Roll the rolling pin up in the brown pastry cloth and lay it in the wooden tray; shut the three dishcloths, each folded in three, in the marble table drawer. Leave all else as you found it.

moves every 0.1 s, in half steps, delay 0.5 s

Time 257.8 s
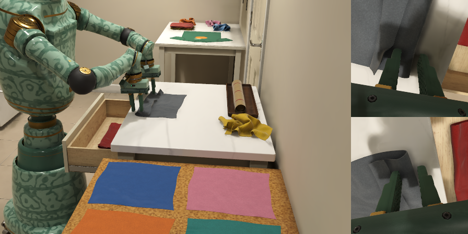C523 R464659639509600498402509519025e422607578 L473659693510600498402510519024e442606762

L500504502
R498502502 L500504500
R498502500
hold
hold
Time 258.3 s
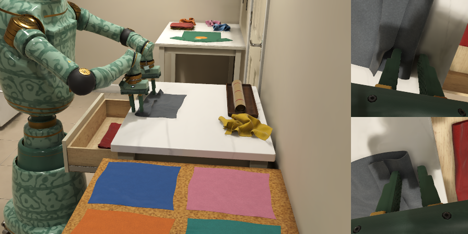C523 R464660639510599498402510519025e422608578 L473659693510599498402510519024e442606762

hold
R500500500500500500496 L500500500500500500496
R502502500 L502502500
R504502501500500500496 L502502498500500500492
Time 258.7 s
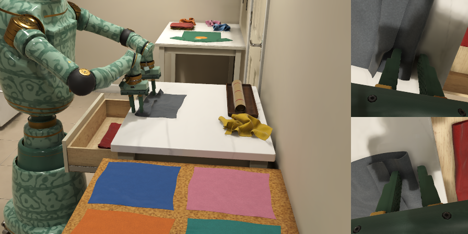C523 R464661639510599498402510519025e421608578 L473660693510599498402510519024e442607762

R504500501 L502500498
R504502499500500500496 L504500501500500498488
R504502499 L504500501
R502502498500500500496 L504500501500500500492
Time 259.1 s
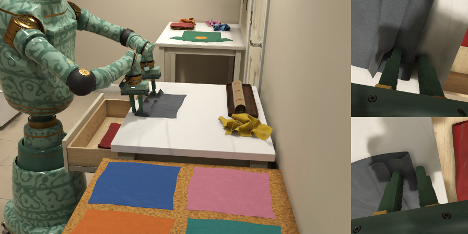C523 R464661639510599498402510519021e421608578 L474661693510600498402510519024e442607762

R502502498 L504500499
R504502499498500500497 L504502499500500500497
R504502499 L504502499
R504502499
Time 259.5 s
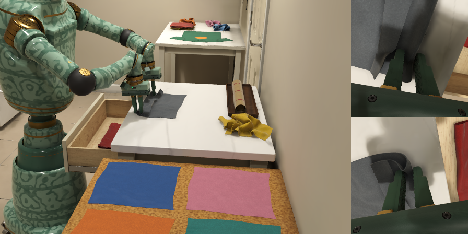C523 R465661639510599498402510519013e422608579 L474661693511599498402511519012e442607762

R504502499 L504502501
R502502498 L504502501
hold
hold
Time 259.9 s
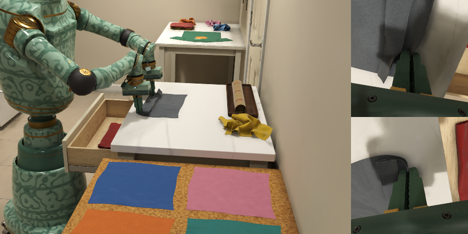C523 R466661639510599498402510519003e422608579 L475661693511599498402511519003e442607761

R500502498
hold
hold
R500494498502500502500 L500496500502500502500
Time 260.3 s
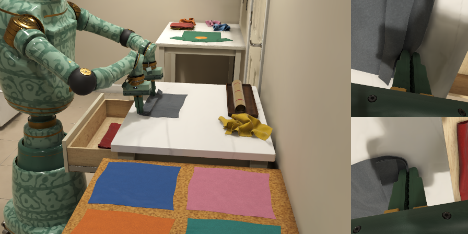C523 R467661639510599498402510519003e422608580 L476661693510599498402511519002e442607761

R502486498 L502486500501500504500
R506476499501500504500 L504476501501500506500
R508470499501500506500 L506470499501500506500
R511468498501500506500 L511470498501500506500
R515468497501500506500 L514468498501500506500
R519470495501500506500 L516470499501500506500
R519472495501500506500 L519472497501500506500
